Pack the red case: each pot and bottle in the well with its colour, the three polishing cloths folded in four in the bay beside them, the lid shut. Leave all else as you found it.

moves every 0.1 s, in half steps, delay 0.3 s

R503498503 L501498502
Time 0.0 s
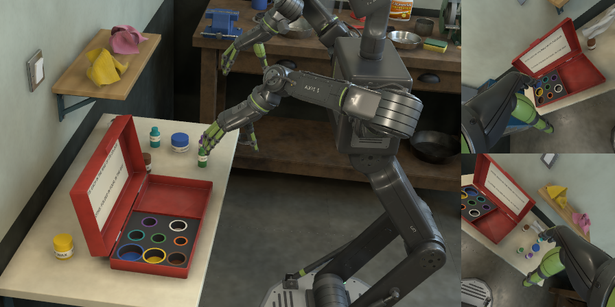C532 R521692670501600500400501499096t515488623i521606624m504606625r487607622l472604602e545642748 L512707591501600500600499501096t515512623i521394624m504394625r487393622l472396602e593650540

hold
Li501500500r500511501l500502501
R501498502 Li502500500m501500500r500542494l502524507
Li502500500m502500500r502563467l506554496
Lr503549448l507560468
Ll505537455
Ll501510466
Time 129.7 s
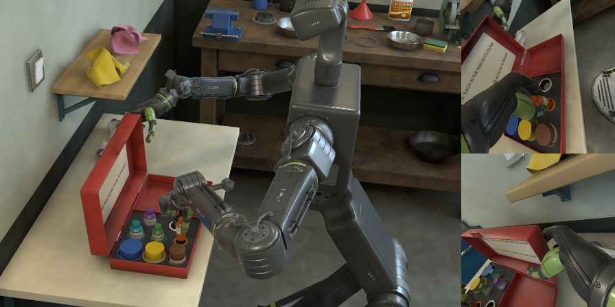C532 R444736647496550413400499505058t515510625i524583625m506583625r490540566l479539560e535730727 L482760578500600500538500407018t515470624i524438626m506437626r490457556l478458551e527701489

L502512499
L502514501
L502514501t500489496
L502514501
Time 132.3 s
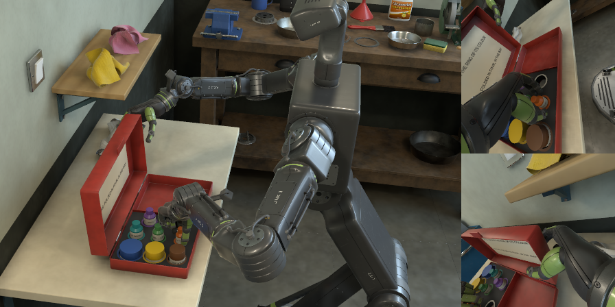C532 R444736647495550413400499505058t515510625i524584625m506583625r490540566l479539560e535730727 L482768578500600500538500407038t514480625i524427626m506427626r490459562l479460555e526704490

hold
Ri499498500 Lr500501501
hold
L502492501
L502486501
Ri500498499 L502476501
L504468501t500501500i500499500
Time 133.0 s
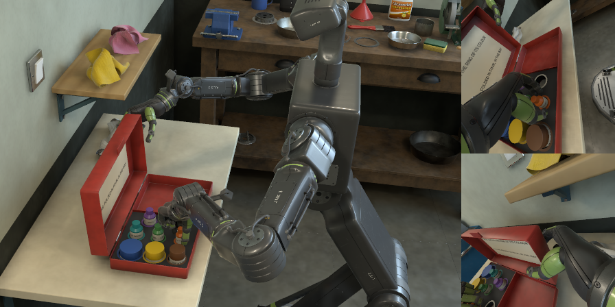C532 R444736648495550413400499505058t515510625i523583626m506583625r490540566l479539560e535730727 L482768578500600500538500407038t515479624i524427626m506427626r490460566l479461559e526704490

L504460499
L506452500500502500500t500503500i500498500m500498500
L511446497498506499500i500498500
L516440494500512500500t500503500i500497500m500497500
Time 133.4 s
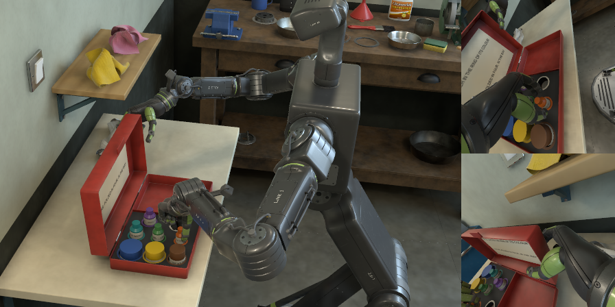C532 R444736647495550413400499505058t515510625i523583625m506583625r490540566l479539560e535730727 L482763578500600500538500407038t515479624i524427626m506427626r490460566l479461559e526703490

R506496502499500502500 L525436490500518500500
R510496501501500504500 L530434487500520500500t500502500m500498500
R519496499504498509500i501498501 L530436489500520500500
R528496497505498514500 L525442490500518500500i500499500
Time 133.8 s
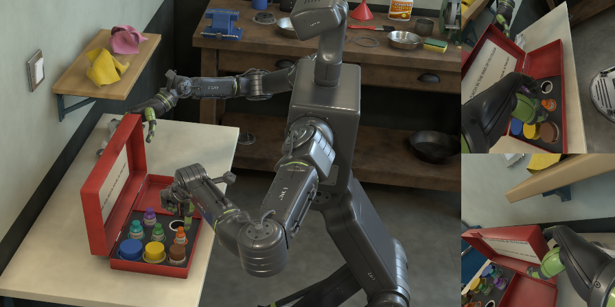C532 R444736647496550413400499505058t515510625i523583625m506583625r490540566l479539560e535730727 L484752577500600500533500406043t515482624i524424626m506424626r490460566l479461559e528699489

R534496497505498518500 L521452493500514500500t500501500
R538496496507498521500 L514460495498508499500t500501500i500499500m500499500
R541496494508496523500 L511464499498506499500
R541500494508496523500 L508464500500504500500t500501500i500499500
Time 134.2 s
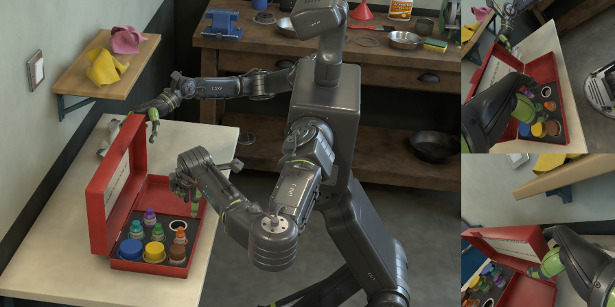C532 R447736647493551414400493504059t515510625i524584626m506583625r490540566l479539560e537730729 L490739575500600500520500402046t515484624i524423626m506423626r490460566l479461559e532693487

R541504494508498523500i499498499 L509466498500504500500
R541506494508498523500 L509466498501504498500t500501500i500499500m500499500
R541508494508498523500 L509466498501504498500
R539508494508498523500 L507468498500504500500
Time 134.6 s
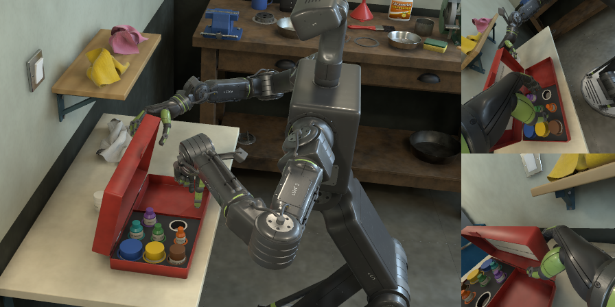C532 R455736646486554417403477501058t515510625i525583626m506583625r490540566l479539560e544732732 L492731574500600500514500401048t515485624i524422626m506422626r490460566l479461559e532692487

R539510494509500521500i500501500 L505472497500504500500
R538514496509500521500 L504472499500504500500
R536516495508500523500i500502501 L501476498
R535518495508498523500 L497480497t500501500i500499500
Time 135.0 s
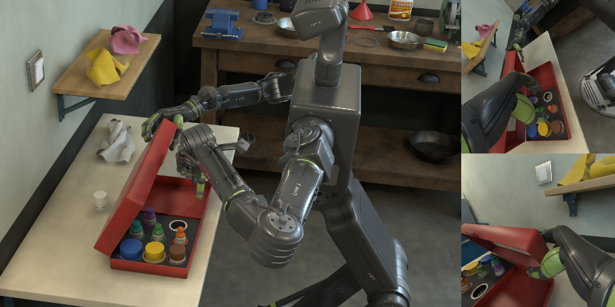C532 R462738645478556420407462499057t515510625i524581625m506583625r490540566l479539560e553735733 L493725573500600500512500401050t515485624i524421626m506421626r490460566l479461559e532692487

R535520495508498523500t500501500 L494482498
R532520496507500521500 L490484499t500502500i500498500m500498500
R528518495505500518500 L476488506e470504511
R522516496506500516500t500502499e536522483 L461490512500502500500t500503500i500498500m500497500e455508519
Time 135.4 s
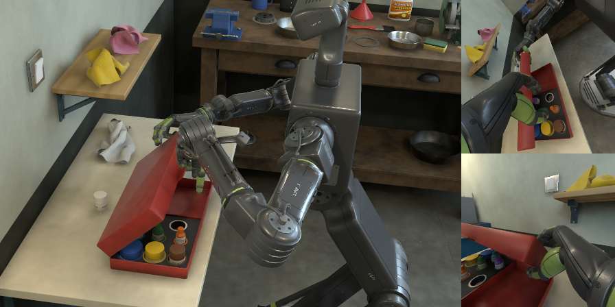C532 R470742644468557424416446495059t515509625i524584626m506583625r490540566l479539560e562740732 L493720572500600500509500400050t515486624i524421626m506421626r490460566l479461559e531692487

R515512498505500512500t501502499e527518485 L442494524
R511508499502500507500e514508493 L426498530500502500500i500498500m500498500
Re504502499 L416502535500502500500
R502500501 L412504541499502502500
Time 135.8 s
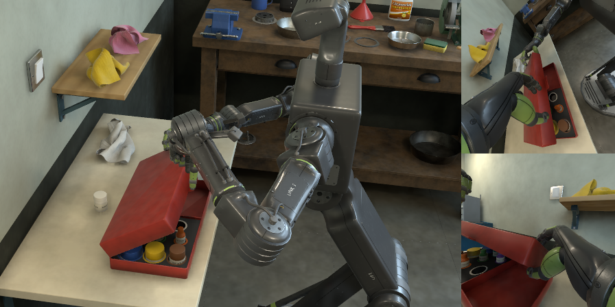C532 R475746643460555427425435492059t514509624i524584626m506583625r490540566l479539560e570744729 L488717574500600500509500400054t515488624i524419626m506419626r490460566l479461559e525693490

L414512543499502502500
Rt501502501 L419520546499502502500
Rt501502501 L425530548
L428536551
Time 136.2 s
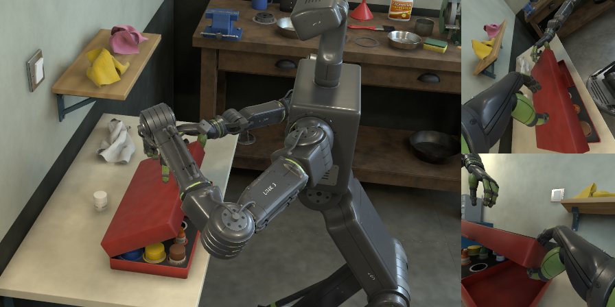C532 R476747643458555428427432492059t514510624i524584626m506583625r490540566l479539560e572745728 L472717579501600500507500400057t515489624i524417626m506417626r490460566l479461559e508698500

L432544554e455514558
L433546555
Rt501503500 L433546555
L435548555
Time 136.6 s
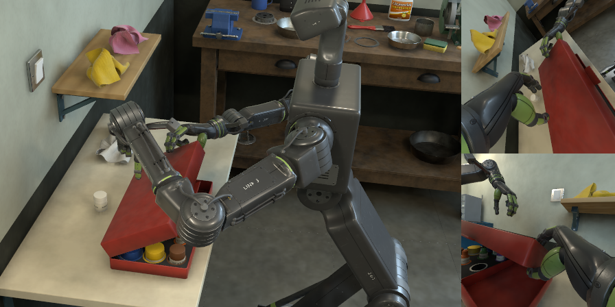C532 R476747643458555428427433492059t515509624i524584626m506583625r490540566l479539560e572745728 L453724591501600500506500400057t515489624i524417626m506417626r490460566l479461559e495702513

L435550555
L438548552
Rt501503500 L446548546
L456548540
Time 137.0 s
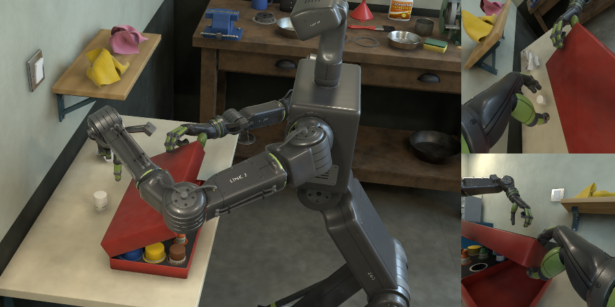C532 R476747643458555428427433492059t515510624i524584626m506583625r490540566l479539560e573745728 L438734603501600500506500400057t515489624i524417626m506417626r490460566l479461559e486705527

L469548531
L482548522
L490544516
L495536511
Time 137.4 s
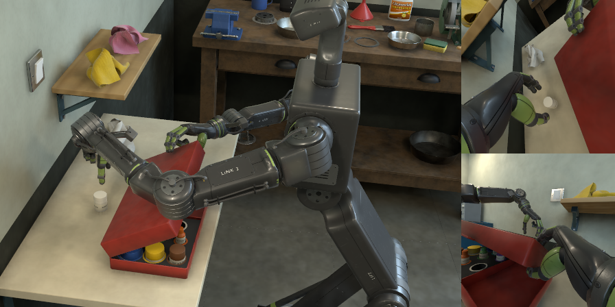C532 R476747644458555428427433492058t515510624i524584626m506583625r490540566l479539560e573745728 L426745614501600500506500400057t515489624i524417626m506417626r490460566l479461559e481708542

L496524507
L498514506
L499506502500500500500
hold
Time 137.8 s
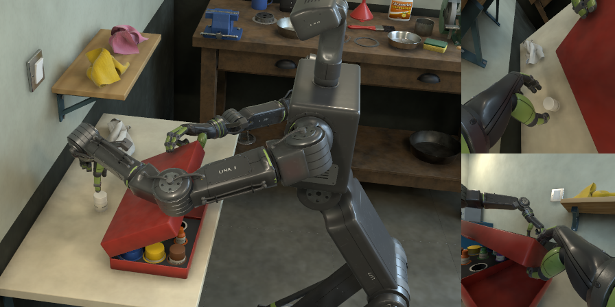C532 R477747644458555428427433492058t515510624i524584626m506583625r490540566l479539560e573745728 L423755618500600500506500400057t515489624i524417626m506417626r490460566l479461559e480712548

L502498499
Rt500502501
hold
hold
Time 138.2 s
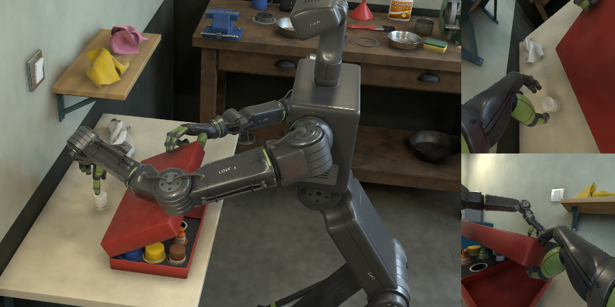C532 R477747644458555427427433492058t515510624i524584626m506583625r490540566l479539560e573745728 L422757619500600500506500400057t515489624i524417626m506417626r490460566l479461559e480713550

Rt500503500 L503498497
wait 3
Rt500503499 L501500498
L502504499
L502512499e500498500
L502516499
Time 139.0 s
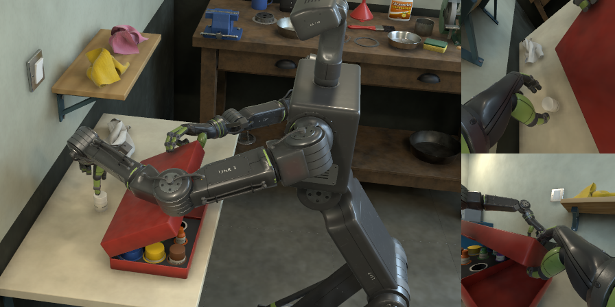C532 R477747644458555428427433492058t515510625i524584626m506583625r490540566l479539560e573745728 L422757618500600500506500400057t515489624i524417626m506417626r490460566l479461559e480713549

Rt501501500 L502520499
L504524501
L502524501
L501522498
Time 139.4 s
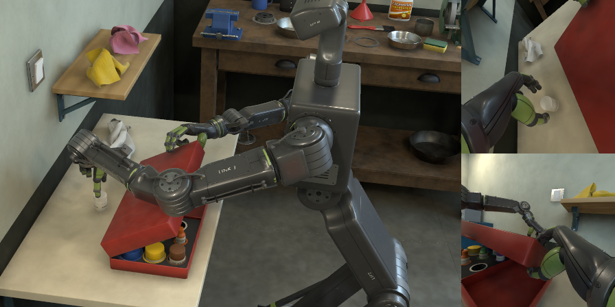C532 R476747643458555428427433492057t515511624i524584626m506583625r490540566l479539560e573745728 L422760618500600500506500400057t515489624i524417626m506417626r490460566l479461559e480713549

Rt500500501 L502518499
L502514499
L502508499
L501504498
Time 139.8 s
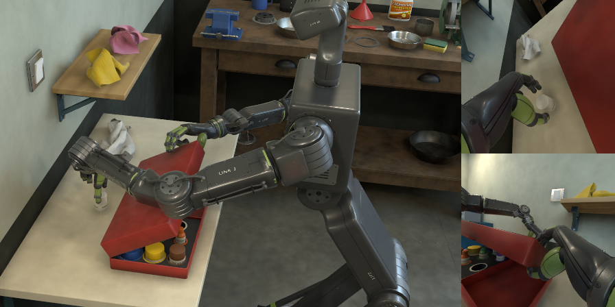C532 R476747644458555428427433492057t515511624i524584626m506583625r490540566l479539560e573745728 L422765619500600500506500400057t515489624i524417626m506417626r490460566l479461559e481716550

hold
hold
L502498499
Rt500503500
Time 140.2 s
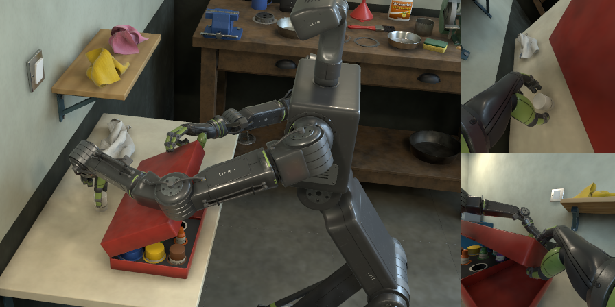C532 R477747644458555428427433492059t515509625i524584626m506583625r490540566l479539560e573745728 L422768619500600500506500400057t515489624i524417626m506417626r490460566l479461559e481717551

Rt500503499 Lt500494500i500506500m500506500
Lt500488500i500512500m500512500
Lt500488500i500512500m500513500
Lt500489500i500513500m500513500
Rt501501500 Lt500491500i500506500m500506500
Lt500500499i500501500m500502499
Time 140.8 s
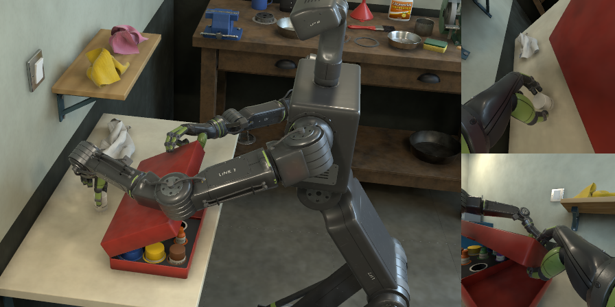C532 R476747644458555428427433492058t515511624i524584626m506583625r490540566l479539560e573745728 L422768619500600500506500400041t515481625i524426626m506426626r490460566l479461559e482717551

Lt501493498i499503499m500504498r500500499l500499499
Lt502486496i499507498m500507497r500500497l501500498
Rt500501501 Lt502482496i499508498m499509497l501500497
Lr500500497l501500497
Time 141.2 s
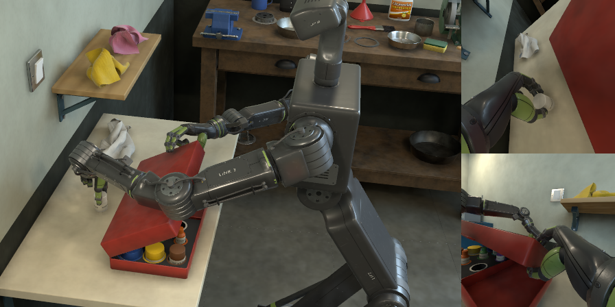C532 R476747644458555428427433492058t515511624i524584626m506583625r490540566l479539560e573745728 L422768619500600500506500400033t515478625i524431626m506431626r490460566l479461559e482717551

Lt501482496i499510498m500510497r500500497
Lr500500497l500500498
Lr500500497l500500498
hold
